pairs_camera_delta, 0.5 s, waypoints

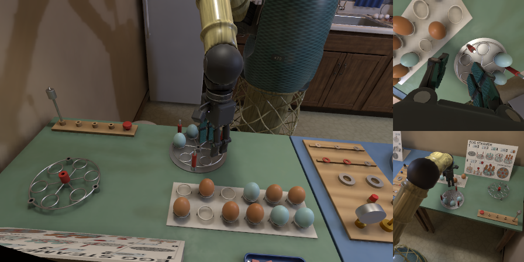R 46 33 642, -6 78 63, -50 -56 66, 53. Base. Camera 541, 6 -78 -62

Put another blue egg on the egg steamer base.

position x=+109 y=+91 z=-57 rotation rx=-1.9 ry=+22.4 rz=+18.1 | base forward=+0 left=+0 turn_left=+0.0
